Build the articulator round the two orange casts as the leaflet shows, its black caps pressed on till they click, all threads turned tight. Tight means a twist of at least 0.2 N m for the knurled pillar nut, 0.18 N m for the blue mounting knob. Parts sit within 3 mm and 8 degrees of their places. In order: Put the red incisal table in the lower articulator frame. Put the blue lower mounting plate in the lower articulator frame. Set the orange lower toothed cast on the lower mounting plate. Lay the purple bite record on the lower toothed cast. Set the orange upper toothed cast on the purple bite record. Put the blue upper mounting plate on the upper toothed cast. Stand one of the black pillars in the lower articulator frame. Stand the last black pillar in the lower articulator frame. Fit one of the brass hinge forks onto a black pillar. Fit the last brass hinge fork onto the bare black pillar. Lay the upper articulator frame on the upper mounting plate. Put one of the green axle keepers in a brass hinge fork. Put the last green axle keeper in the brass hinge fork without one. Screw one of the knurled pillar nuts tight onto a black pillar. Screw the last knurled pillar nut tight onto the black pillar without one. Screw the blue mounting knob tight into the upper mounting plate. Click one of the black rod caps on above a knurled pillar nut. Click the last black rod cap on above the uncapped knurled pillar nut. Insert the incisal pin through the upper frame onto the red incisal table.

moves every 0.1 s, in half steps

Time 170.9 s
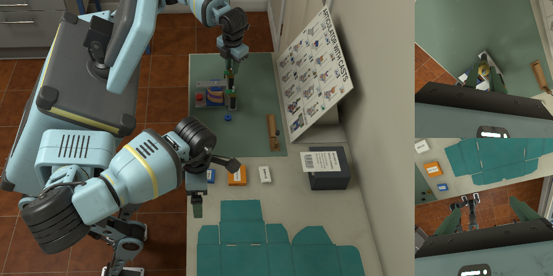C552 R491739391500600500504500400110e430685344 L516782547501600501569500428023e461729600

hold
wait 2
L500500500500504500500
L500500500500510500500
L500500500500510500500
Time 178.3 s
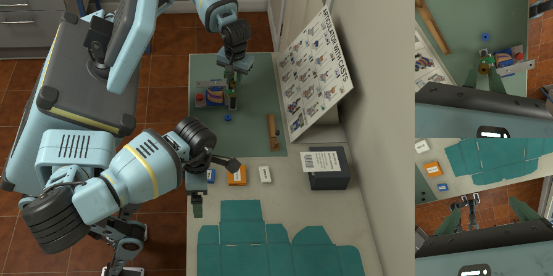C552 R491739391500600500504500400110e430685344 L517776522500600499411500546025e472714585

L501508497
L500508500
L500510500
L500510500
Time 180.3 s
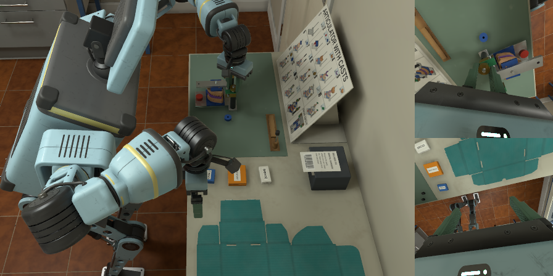C552 R491739391500600500504500400110e430685344 L518780522500600499417500556025e473717585

L501500497498602501500
L499500498500612500500e503506498
L499500498500612500500
L499500498501612502500
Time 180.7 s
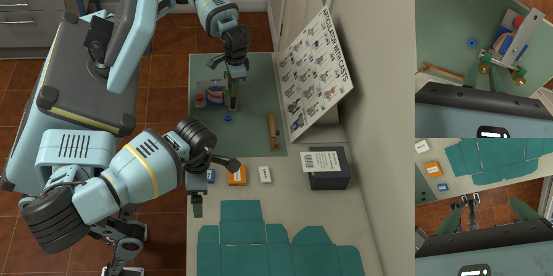C552 R491739391500600500504500400110e430685344 L518781522500600500488500599025e473719585

L499500498501612502500
L499500498500612500500e502504499
L499500498500612500500
L499500498501612502500
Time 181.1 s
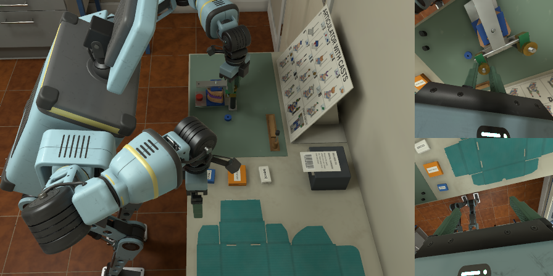C552 R491739391500600500504500400110e430686344 L518781522500600500558500581025e474721585

L499500498501612502500
L499500498498612501500e499506503
L499500498498612501500
L499500498501612502500
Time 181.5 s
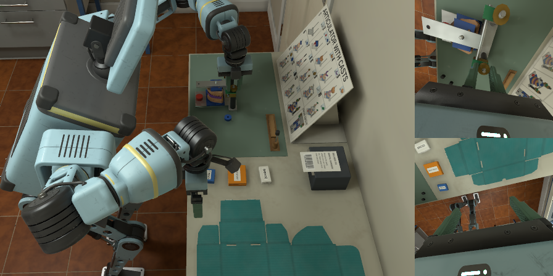C552 R491739391501600500504500400110e430685344 L517781522500600501600500499025e474723586

L499500498501612502500
L499500498498612501500e498504504
L499500498499612503500
L499500498501612502500
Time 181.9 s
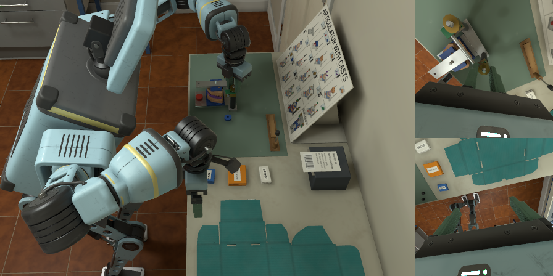C552 R491739391500600500504500400110e430685344 L517781522501600501566500425025e474725586

L500500500500612500500
L500500500498612501500e498506504
L500500500501612502500
L500500500501612502500
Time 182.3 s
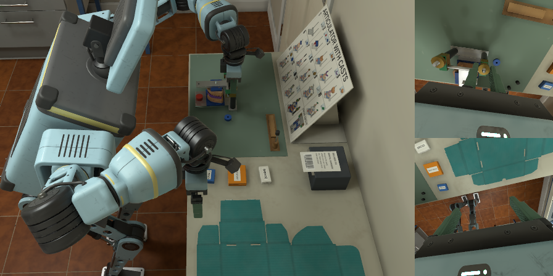C552 R491739391500600500504500400110e430685344 L517781522501600500497500400025e474727587

L500500500500608500500e501506502
L500500500500588500500
L500500500500564500500
L499500498500534500500
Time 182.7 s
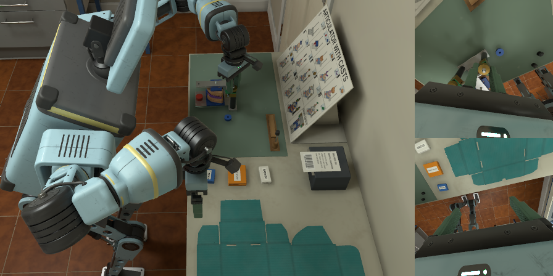C552 R491739391500600500504500400110e430685344 L517781522501600499429500430025e474728587

hold
L499500498500502500500
hold
hold
